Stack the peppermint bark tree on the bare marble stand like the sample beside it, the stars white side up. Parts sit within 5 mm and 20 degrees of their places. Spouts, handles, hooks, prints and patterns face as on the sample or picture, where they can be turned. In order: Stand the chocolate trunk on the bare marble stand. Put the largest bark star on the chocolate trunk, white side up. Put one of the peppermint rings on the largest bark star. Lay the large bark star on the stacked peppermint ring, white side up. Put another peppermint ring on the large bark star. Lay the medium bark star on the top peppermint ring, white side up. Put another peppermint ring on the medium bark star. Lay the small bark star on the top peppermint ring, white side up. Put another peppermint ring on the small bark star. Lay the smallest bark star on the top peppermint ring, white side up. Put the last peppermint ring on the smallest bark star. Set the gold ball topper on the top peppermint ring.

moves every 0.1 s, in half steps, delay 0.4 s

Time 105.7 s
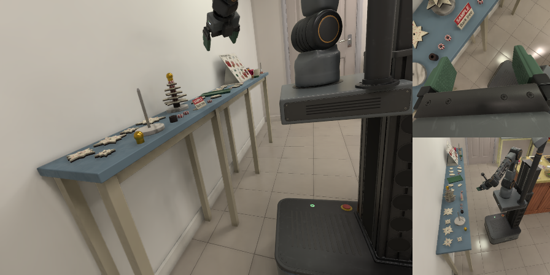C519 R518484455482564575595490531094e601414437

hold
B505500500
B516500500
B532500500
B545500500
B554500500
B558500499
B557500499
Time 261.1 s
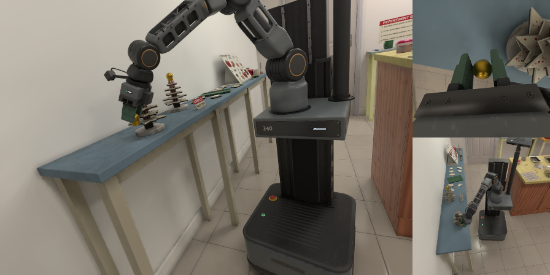C519 R435526408450586508514499599030e533452434

R503436566
R503466568
R502494563
R499510544
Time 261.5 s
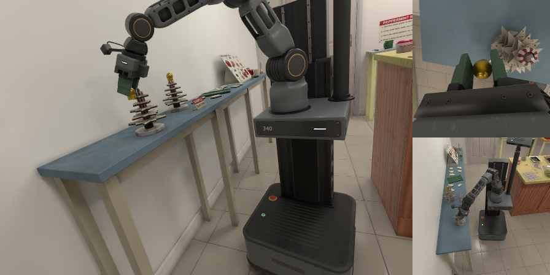C519 R435507417450586507514499599030e539447440

R499512523
R500508508
R499502502
hold
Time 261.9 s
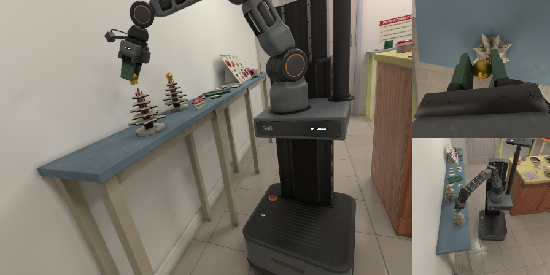C519 R436499431450586507514500599030e543444445

hold
hold
hold
R500504500
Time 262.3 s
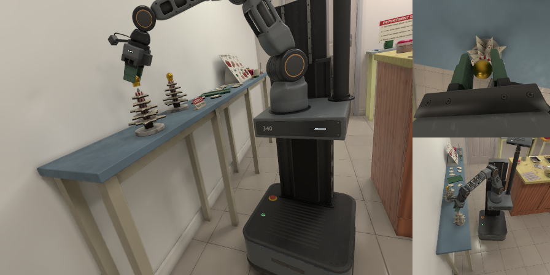C519 R436500434450586507514499599030e543444446

R501508498
R501510498
R500512500
R500514500
R500514500
R500512500
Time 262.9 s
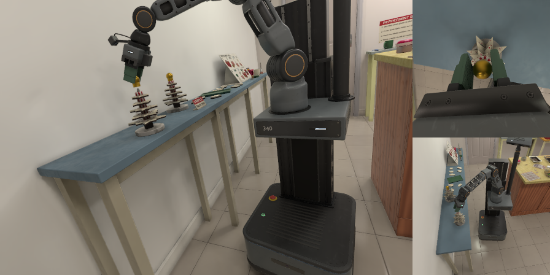C519 R436501434450586507514499599030e543444446

R502508501
hold
R500500500
hold
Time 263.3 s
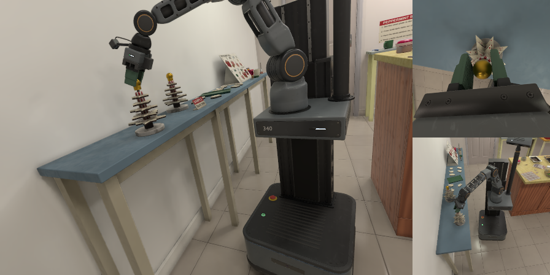C519 R436503434450586507514499599030e542444446

hold
hold
R500500500500500500525
hold
hold
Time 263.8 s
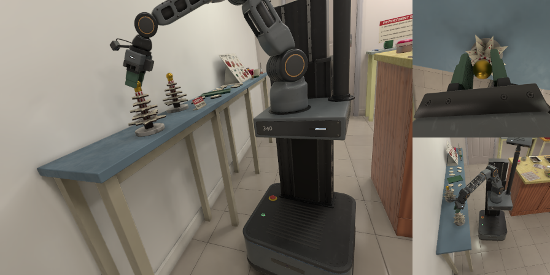C519 R436505434450586507514499599030e542444446

hold
hold
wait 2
R504494499
R513486498
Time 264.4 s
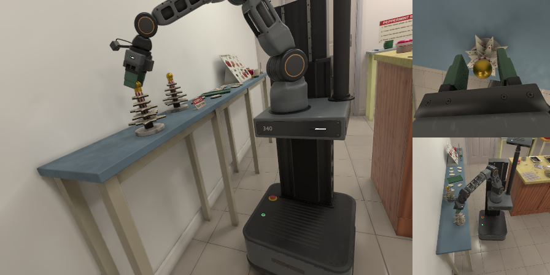C519 R436505434450586507514499599053e542444446

R533470495
R552454493
R567442491
R567444491
R548460494
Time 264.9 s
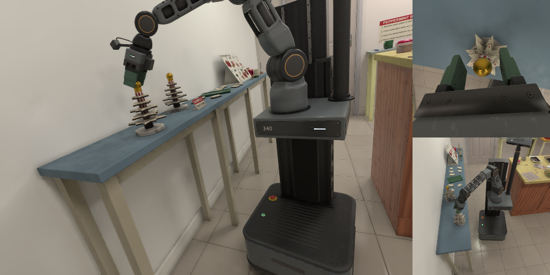C519 R436504434450586507514499599055e543444446

R528478496
R511492499
hold
hold
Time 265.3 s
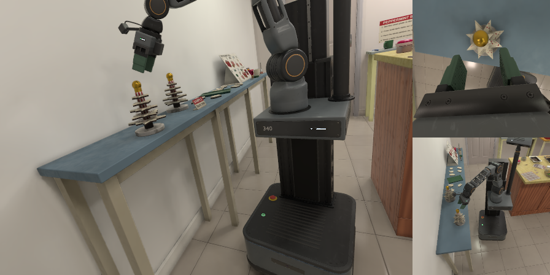C519 R449493432450586507514499599055e556439447

hold
hold
hold
hold
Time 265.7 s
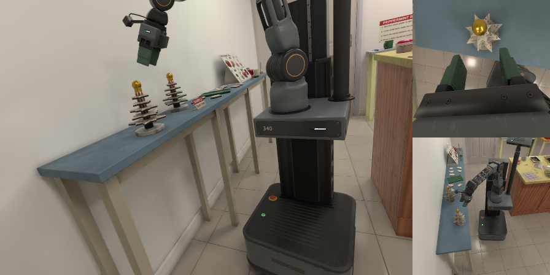C519 R453490431450586508514499599055e560438448

hold
hold
hold
hold
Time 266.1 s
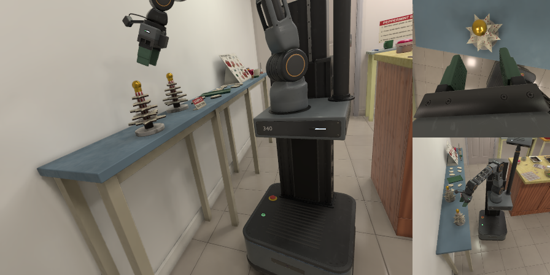C519 R453490431450586508514499599055e560438448

hold
hold
hold
hold
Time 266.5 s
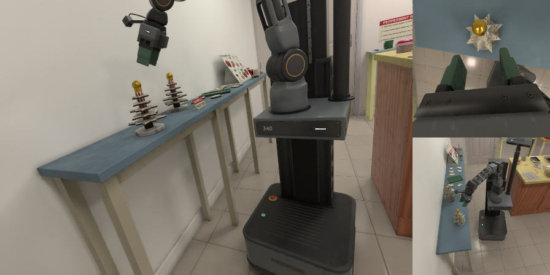C519 R453490431450586508514499599055e560438448

done
